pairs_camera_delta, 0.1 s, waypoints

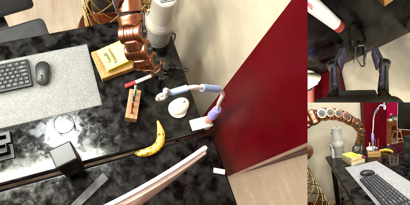R 52 -145 1429, 38 6 92, 6 -100 5, 56. Camera 1309, 9 -35 -93

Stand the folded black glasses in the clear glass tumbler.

position x=+1 y=+1 z=+3 rotation rx=-0.4 ry=+0.0 rz=+0.1
